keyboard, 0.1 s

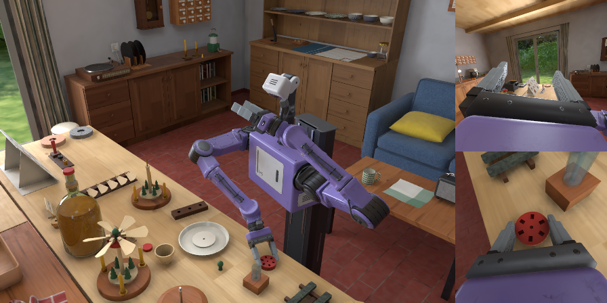R 147 1090 1136, 30 64 -71, -92 0 -40, 66. L 43 484 1245, -81 -34 47, 40 27 88, 94. Base. Camera 1852, 0 47 88, 100 1 0

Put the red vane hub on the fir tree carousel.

R> a1 r4 x5
